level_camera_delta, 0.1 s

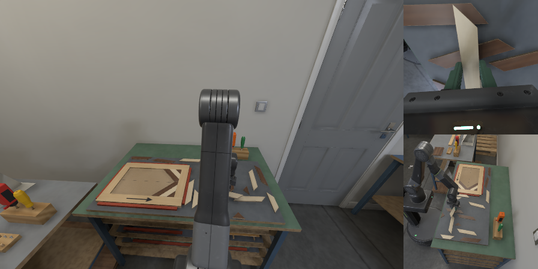R 136 644 521, 1 100 0, 30 0 95, 30. Base. Camera 1517, 0 47 88, 100 0 0

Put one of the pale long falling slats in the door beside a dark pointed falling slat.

R445497524500509500470 B500500500
